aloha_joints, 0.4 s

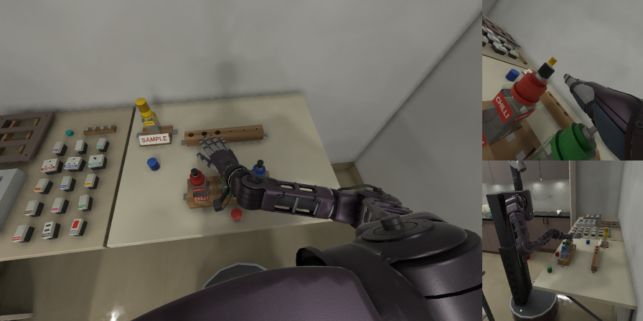R joints 18 39 -59 123 -21 -59 66, 449 -56 114, 46 11 -88, 86 21 47, 25, tips 46 87 63, 23 122 80, 4 127 89, -15 122 82, -34 103 71. Torso joints 770. Base. Head -19 58. Camera 116 -24 657, 51 -17 -84, -32 -95 0
[0.319, 0.680, -1.036, 2.141, -0.363, -1.027, 1.145, 0.30, 0.046, 0.087, 0.063, 0.023, 0.122, 0.080, 0.004, 0.127, 0.089, -0.015, 0.122, 0.082, -0.034, 0.103, 0.071, 0.770, 0.000, 0.000, 0.000, -0.325, 1.004]

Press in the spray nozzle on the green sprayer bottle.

[0.301, 0.670, -1.036, 2.102, -0.394, -0.992, 1.164, 0.31, 0.047, 0.087, 0.063, 0.023, 0.122, 0.081, 0.004, 0.129, 0.085, -0.015, 0.122, 0.082, -0.034, 0.103, 0.071, 0.770, 0.000, 0.000, 0.000, -0.323, 1.005]
